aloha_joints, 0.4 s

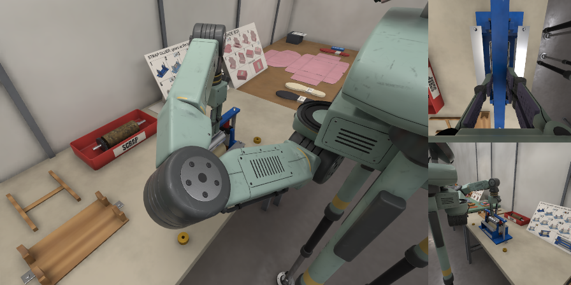R joints -77 105 58 131 57 102 28, 519 31 985, 0 0 -100, -100 1 0, 26. Torso joints 606. Base. Camera 195 463 1385, 44 -62 -65, -81 -59 3
[-1.337, 1.839, 1.012, 2.293, 0.989, 1.784, 0.486, 0.21, 0.606, 0.000, 0.000, 0.000]

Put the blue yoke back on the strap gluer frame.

[-1.338, 1.831, 1.027, 2.304, 1.004, 1.776, 0.486, 0.13, 0.606, 0.000, 0.000, 0.000]
